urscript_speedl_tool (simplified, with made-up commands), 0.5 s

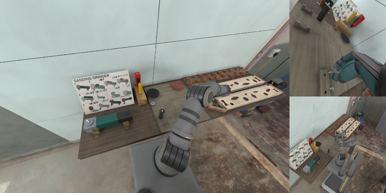R 396 620 466, 3 100 6, -88 0 47, 17, tips 12 25 105, 18 54 105, 3 55 106. Base. Camera 675, 0 76 65, 100 0 0

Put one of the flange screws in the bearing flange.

speedl(in_tool([0.002, 0.004, 0.009, 0.00, 0.00, 0.00]), a=5)
rq_move(201)
set_thumb([0.000, 0.000, 0.000])
set_index([0.000, 0.000, 0.000])
set_middle([0.000, 0.000, 0.000])
set_base([0.000, 0.000, 0.000])
